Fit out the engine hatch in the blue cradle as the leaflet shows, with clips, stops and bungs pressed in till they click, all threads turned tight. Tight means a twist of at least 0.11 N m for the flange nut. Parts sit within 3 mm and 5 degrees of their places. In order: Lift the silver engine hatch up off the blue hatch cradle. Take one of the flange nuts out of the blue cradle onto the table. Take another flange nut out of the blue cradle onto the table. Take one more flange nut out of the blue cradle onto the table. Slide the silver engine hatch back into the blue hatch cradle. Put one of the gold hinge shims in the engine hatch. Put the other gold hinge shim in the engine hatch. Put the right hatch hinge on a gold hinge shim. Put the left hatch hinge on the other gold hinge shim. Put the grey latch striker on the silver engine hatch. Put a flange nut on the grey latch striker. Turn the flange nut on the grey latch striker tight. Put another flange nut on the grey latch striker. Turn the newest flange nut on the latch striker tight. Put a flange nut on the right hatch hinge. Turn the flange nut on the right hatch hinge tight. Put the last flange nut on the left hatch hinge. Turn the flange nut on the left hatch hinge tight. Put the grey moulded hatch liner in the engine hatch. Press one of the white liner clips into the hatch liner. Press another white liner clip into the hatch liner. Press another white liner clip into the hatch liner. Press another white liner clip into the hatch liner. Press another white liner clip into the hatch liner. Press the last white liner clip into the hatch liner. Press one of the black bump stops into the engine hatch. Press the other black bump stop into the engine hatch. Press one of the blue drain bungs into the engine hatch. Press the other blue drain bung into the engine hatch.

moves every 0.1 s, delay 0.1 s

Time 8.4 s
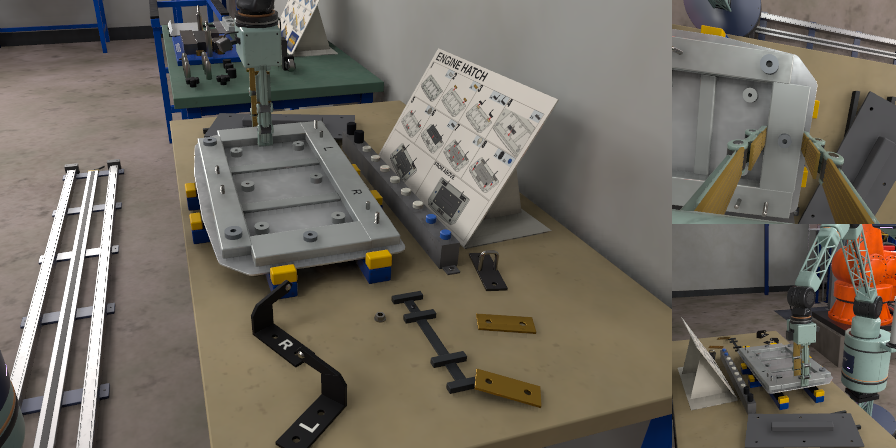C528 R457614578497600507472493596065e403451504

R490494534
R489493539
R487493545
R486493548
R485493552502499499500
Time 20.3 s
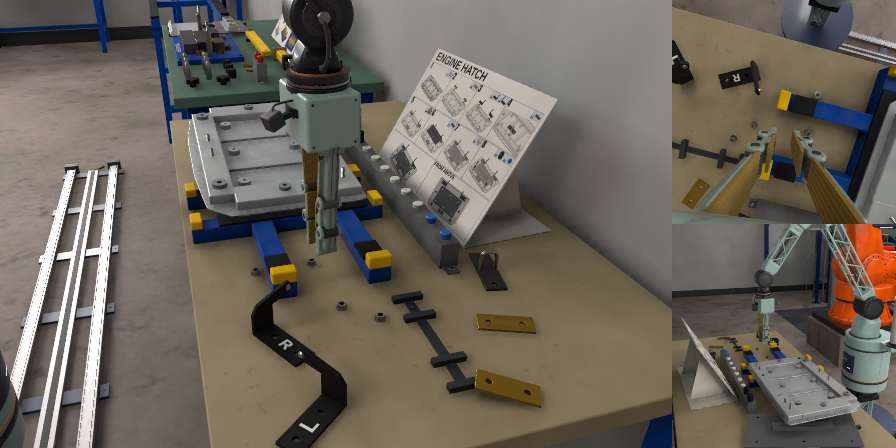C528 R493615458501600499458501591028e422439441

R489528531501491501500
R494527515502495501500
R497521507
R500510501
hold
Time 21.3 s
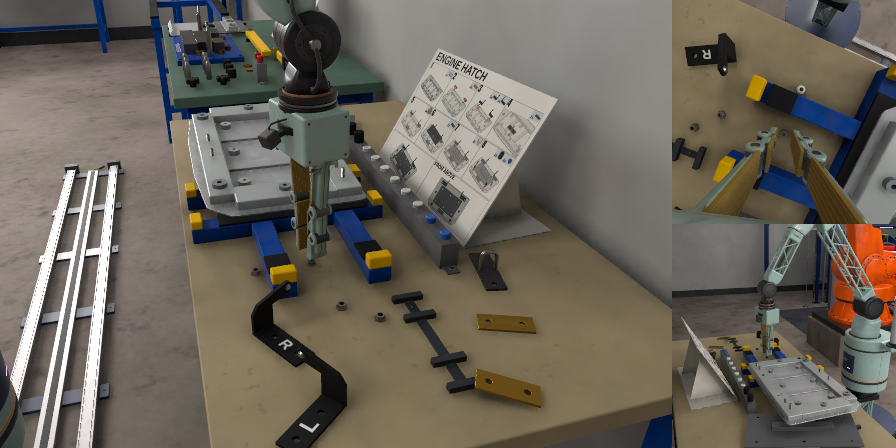C528 R490626470500600500448500585028e427444451

R500507500500489500500
R500508500500485500500
R500508500500486500500
R500508500500491500500
R500507500500495500500
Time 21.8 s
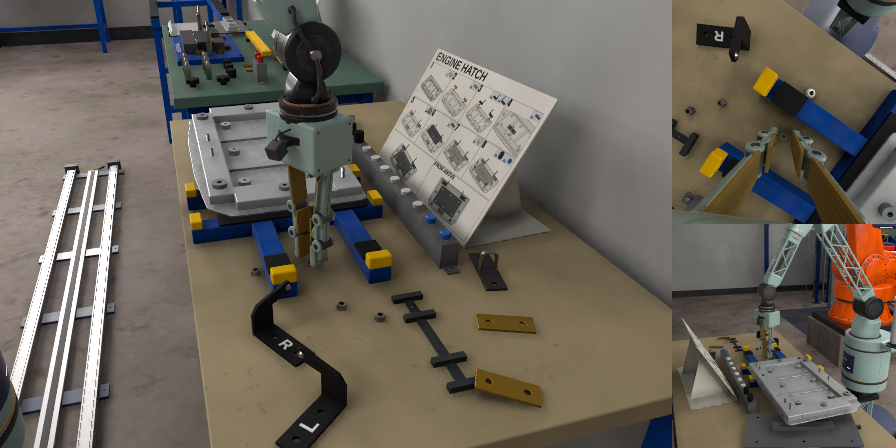C528 R489631470500600500431500572028e430446451

R500507500
R500505500
hold
hold
hold
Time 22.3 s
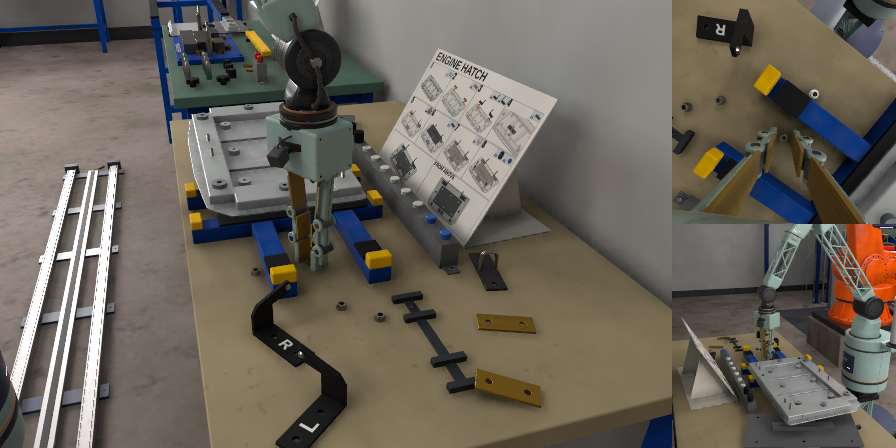C528 R489632470500600500429500571028e431447452

R500500500500500500472
hold
hold
hold
hold
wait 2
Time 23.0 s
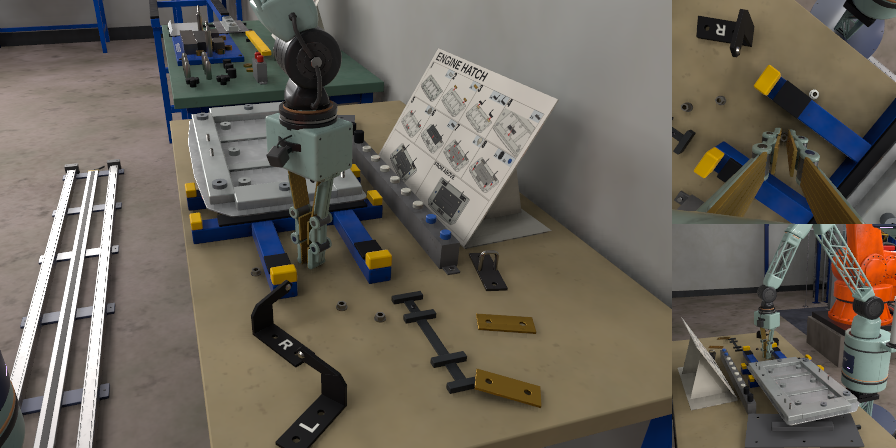C528 R489632470500600500429500571012e431447452

R500501500
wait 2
R500493500
R501485497500501500500
R504480485500503500500
R508482469500506500500
R513489451500509500500
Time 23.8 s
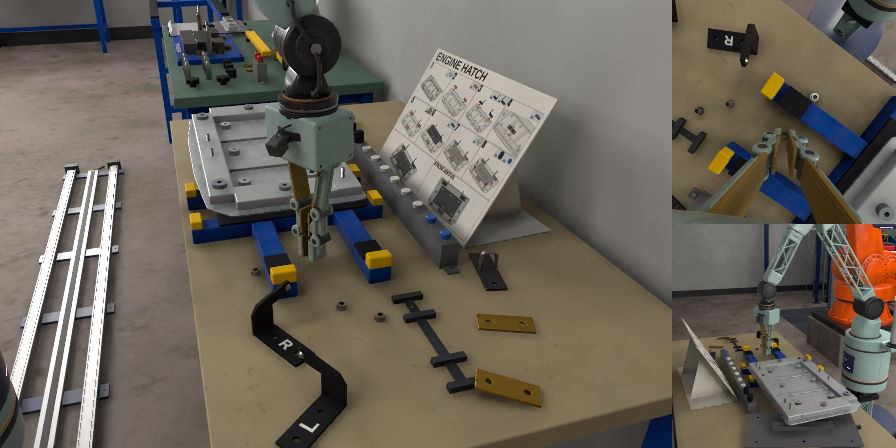C528 R491626464500600500432500574012e427443447

R516496438500511500500
R518501432499512500500
R518501433498512500500
R516504440497511500500
R513509449497509500500
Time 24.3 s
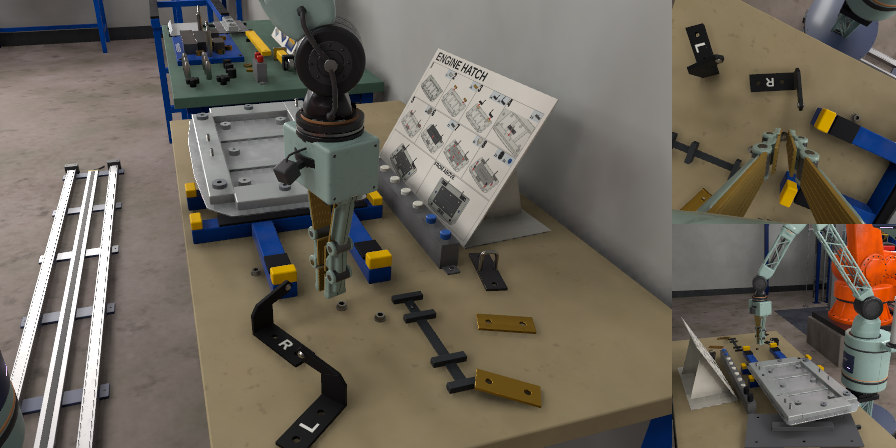C528 R499625434500600502447498585012e431444430

R509515467497505499500
R504519484497502499500
R501517496497501499500
R500510499
R500503501
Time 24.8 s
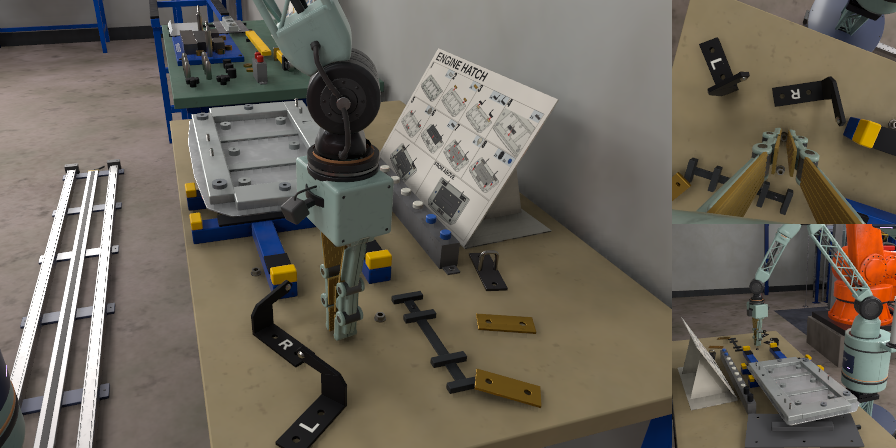C528 R502632422500600500453500588012e438449422

hold
hold
R500501500500500500516
hold
hold
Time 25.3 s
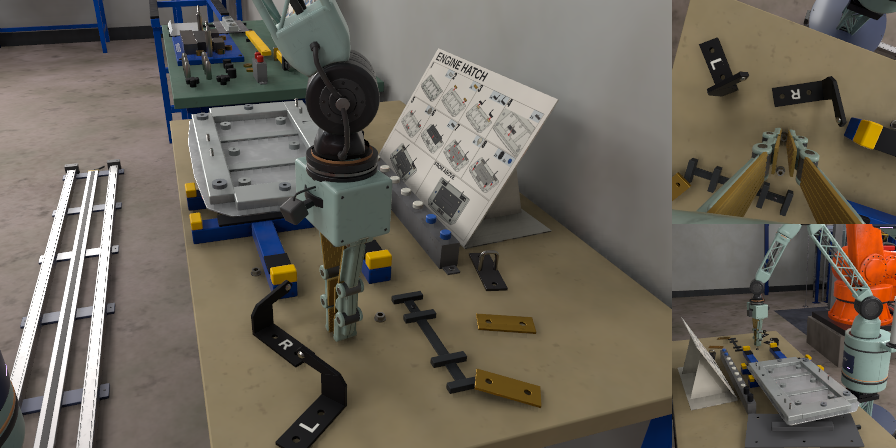C528 R502632422500600500453500588012e438449423

hold
hold
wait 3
R501493501
R500482502
R493466507500502500500
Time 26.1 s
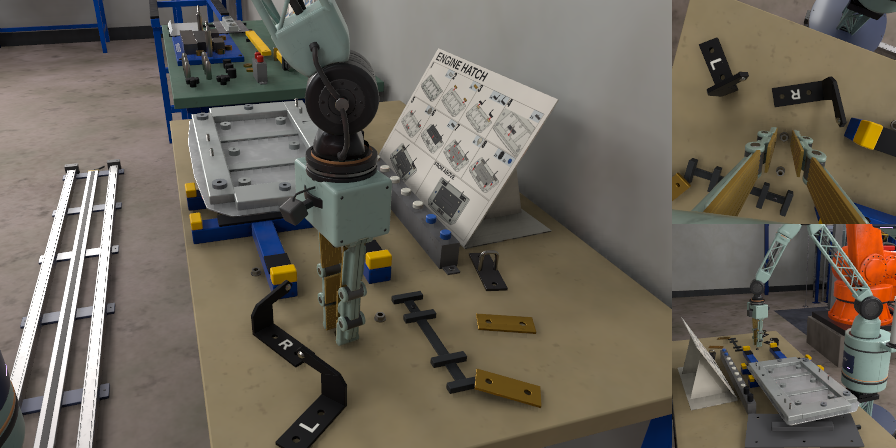C528 R502632422500600500453500588028e437448423

R485457514500505500500
R474455527500507500500
R466462537500507501500
R458471544500506502500
R455480547501505502500
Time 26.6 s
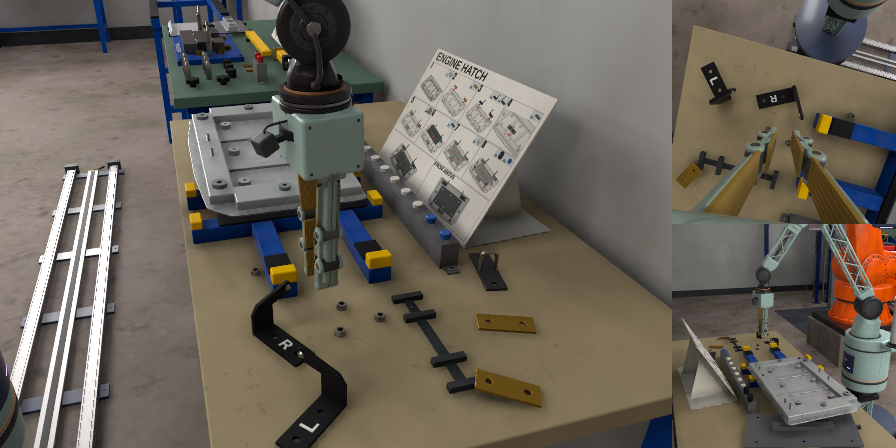C528 R491610434502600499462501593028e413433431

R453491549501505502500
R453500549502504502500
R459515542502504502500
R468526532502503502500
R481539520502503502500
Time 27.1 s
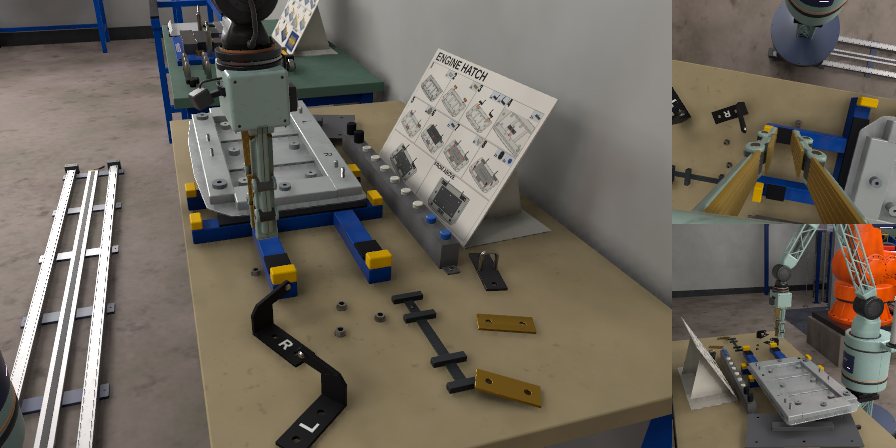C528 R470608456502600498469502595028e402428440

R489542511
R496535503502501502500
R499522500
R500510499
hold
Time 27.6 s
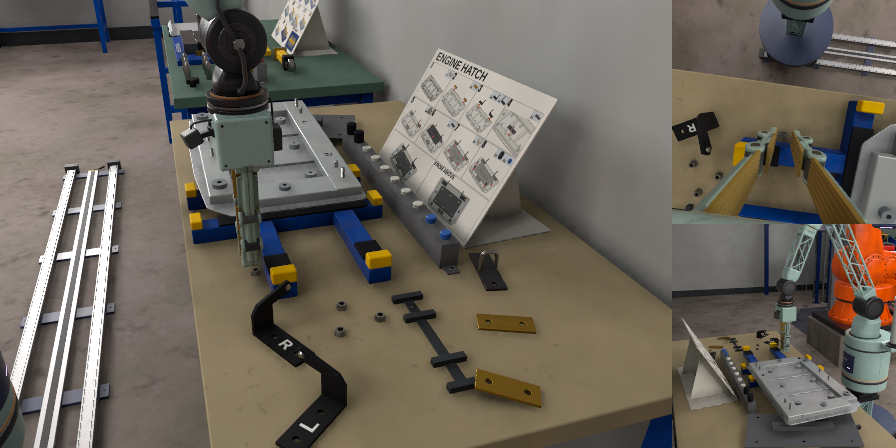C528 R464625461500600499472501596028e414435447

hold
hold
R499505501
R499509501
R499512501
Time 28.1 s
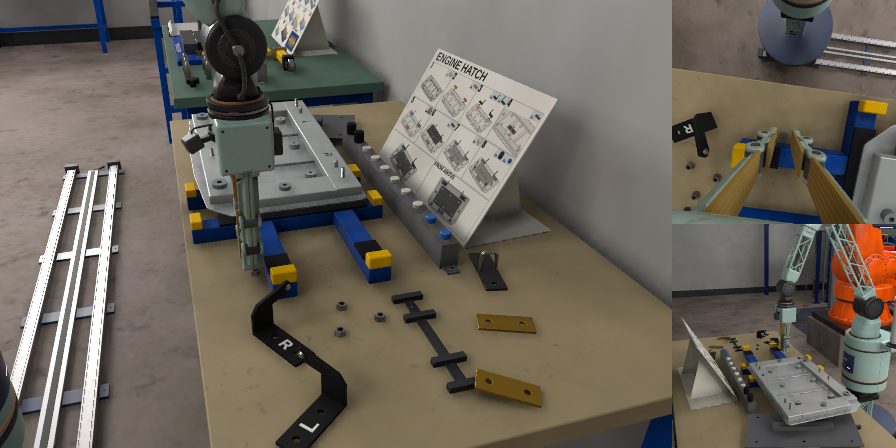C528 R464627461500600500472500596028e416436447

R499511500
R500509500
R501508500
hold
hold
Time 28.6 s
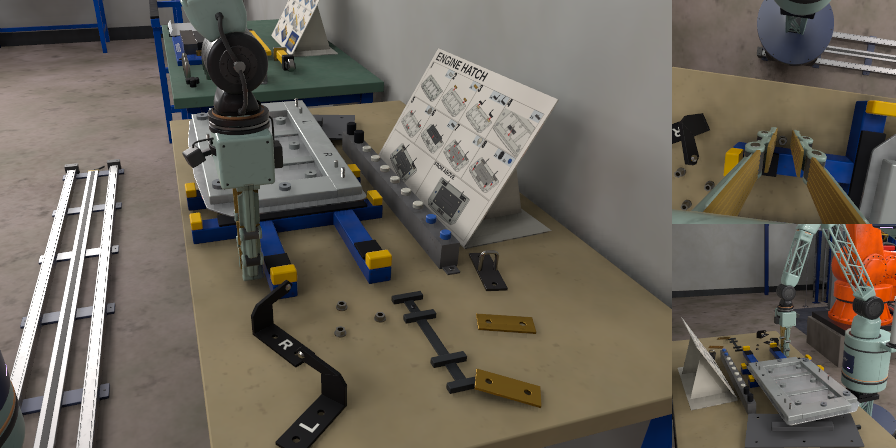C528 R464632462500600500472500596028e420439448

hold
R500500500500500500472
hold
hold
hold
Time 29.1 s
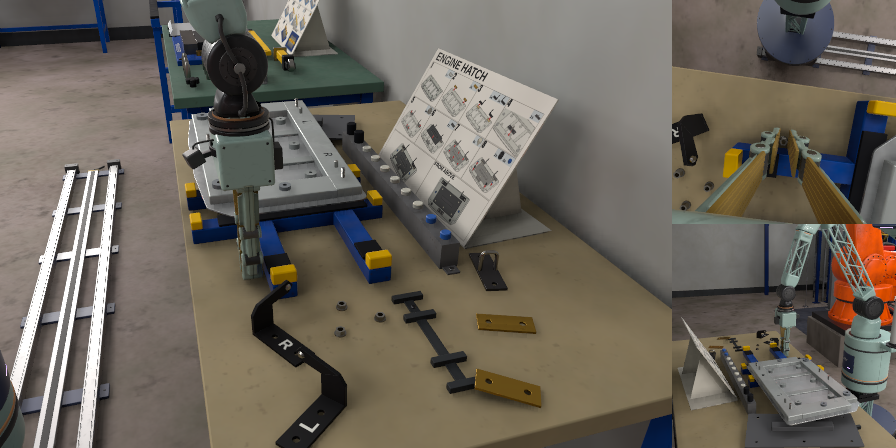C528 R464632462500600500472500596014e420439448

hold
R500501500
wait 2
R500494500
R500484500
R499469499
R499460498
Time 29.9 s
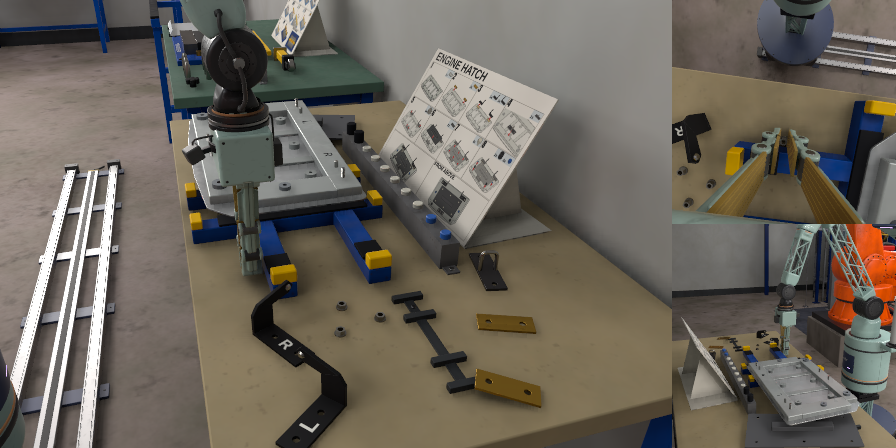C528 R464628462500600500472500596014e414435447

R498460490500502501500
R497469482500504501500
R494486469500506501500
R491502459500508500500
R490519450499510500500
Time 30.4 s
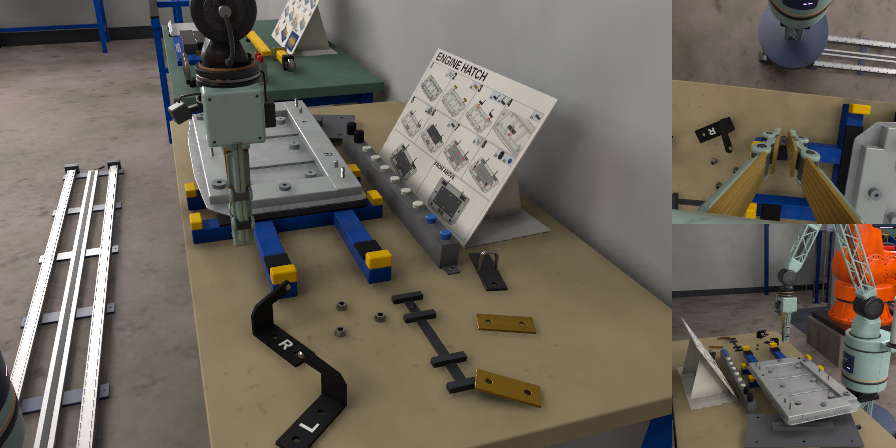C528 R462613454500600501477499597014e402428439

R489528447498512500500
R489532452498511501500
R490530461497509501500
R494527476497505500500
R497522489497503500500
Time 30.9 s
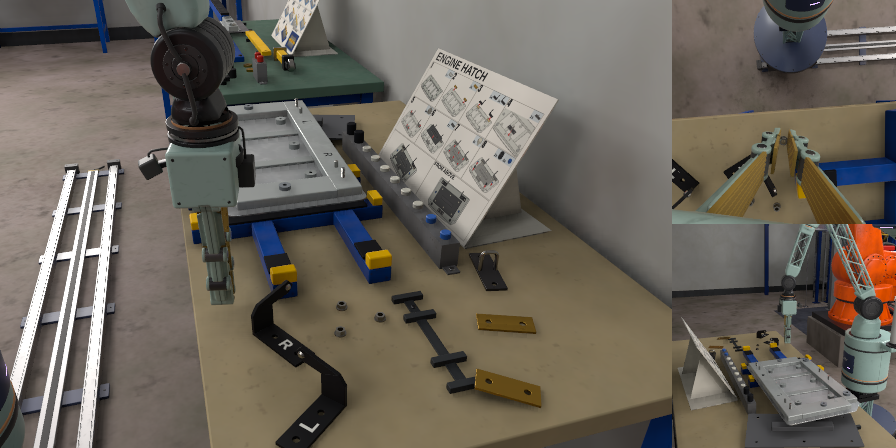C528 R457627429500600502496498600014e415434425

R499515497
R499508500
hold
R500501500
hold
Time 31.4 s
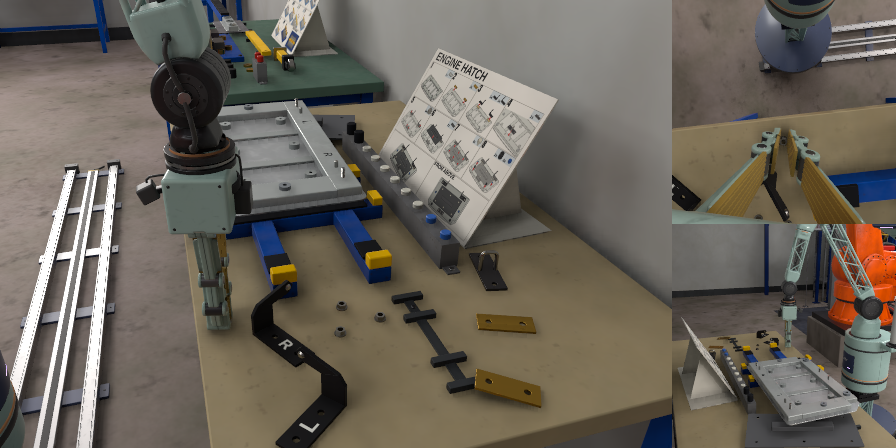C528 R457632428500600500497500600014e419436426

hold
R500501500500500500514
hold
hold
hold
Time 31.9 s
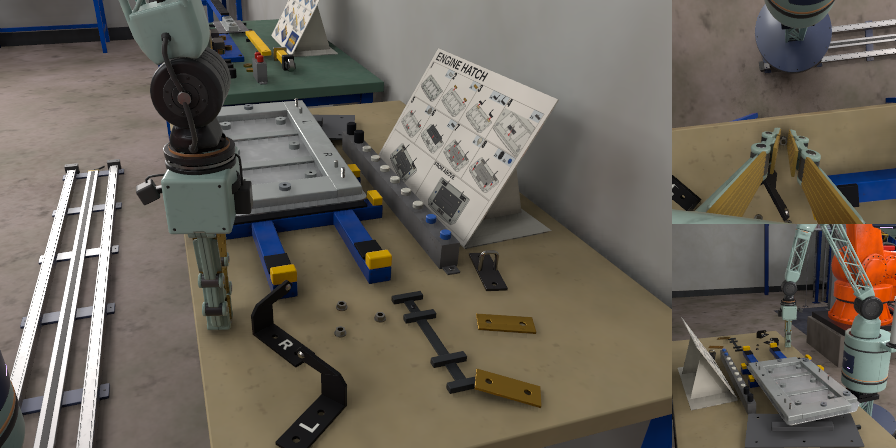C528 R457632428500600500497500600021e419436426

hold
hold
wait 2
R500493500
R500482500500500500540
R500465502500500500540
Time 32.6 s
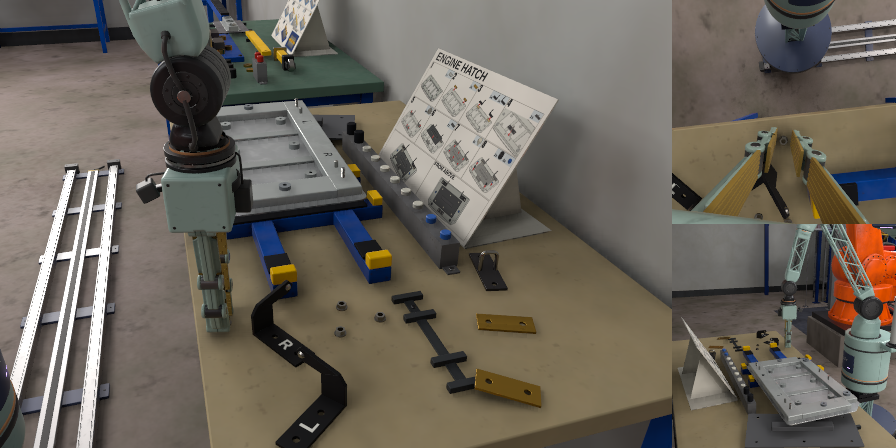C528 R457631428500600500497500600028e418435426

R502453507500499500540
R504450520501497500540
R507456535501496501540
R512468551501494501528
R513478561501493501500
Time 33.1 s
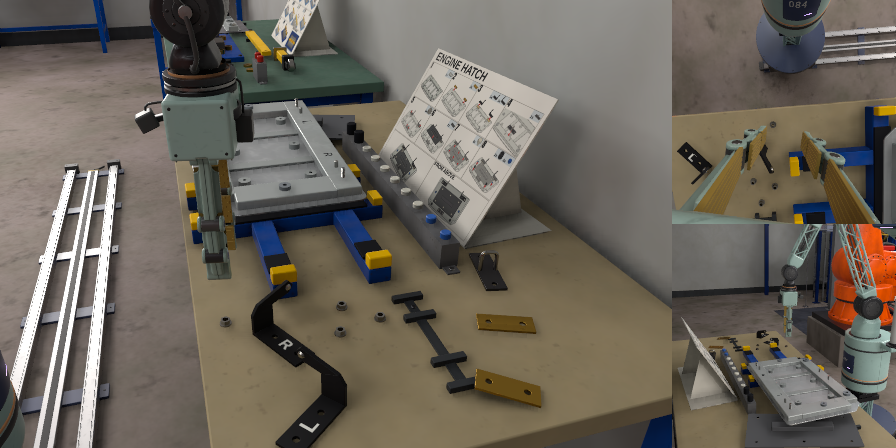C528 R459608438501600500493500600075e396425429

R515489568502493501500
R514496570503493501500
R515501570504493501500
R514501570504494501500
R515502570504495501500
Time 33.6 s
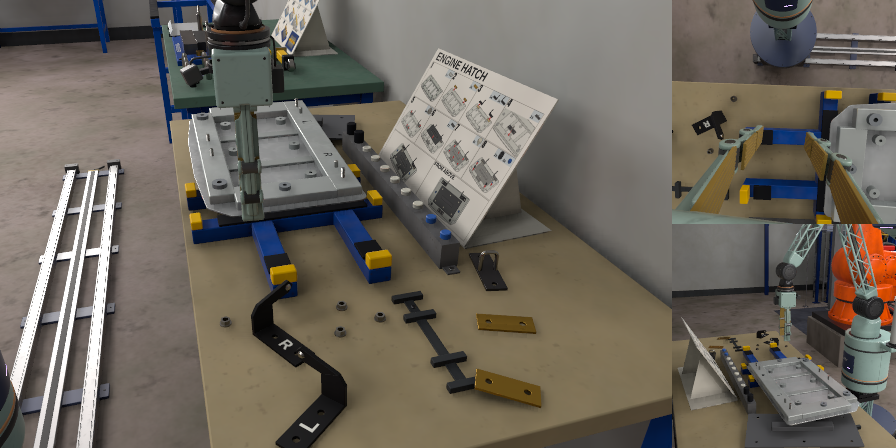C528 R466604472500600500481500598082e397426445

R514503570505495500500
R515505570505496500500
R513508567504497500500
R512518557504497500500
R508528543504497500500
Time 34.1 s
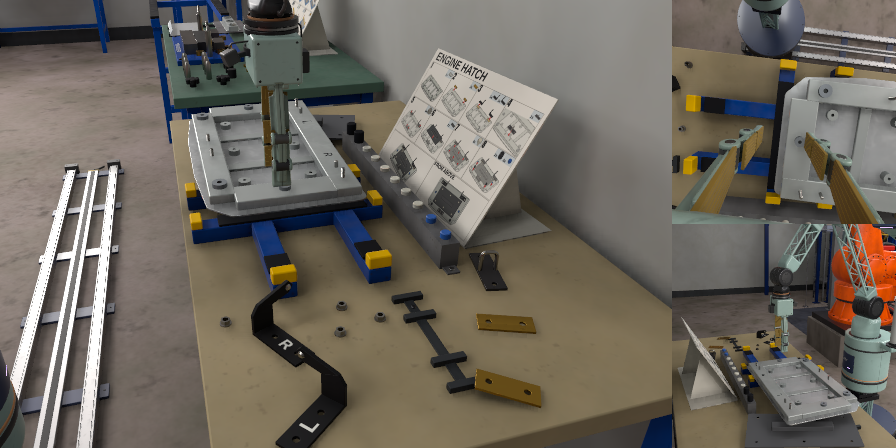C528 R474607509498600501473498596082e407436466

R505534524
R502534510
R500527501
R500518500
R500508501
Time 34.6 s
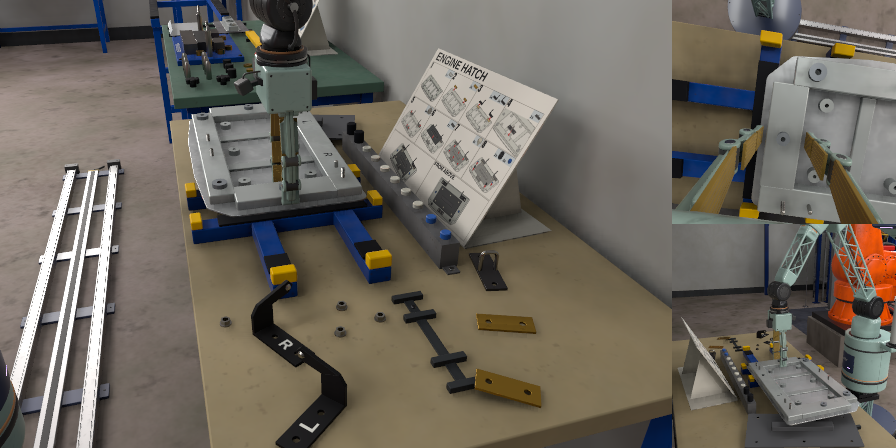C528 R475621515498600504472496596082e415443473

hold
hold
hold
R500501500500500500468
hold
hold
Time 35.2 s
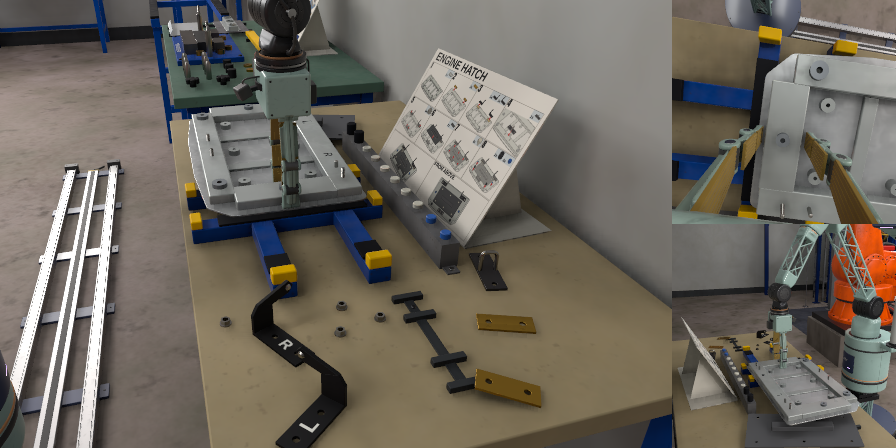C528 R475622515499600505472495596081e416443474

hold
hold
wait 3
R499498501
R499495500499500500500
R500492497498500499500
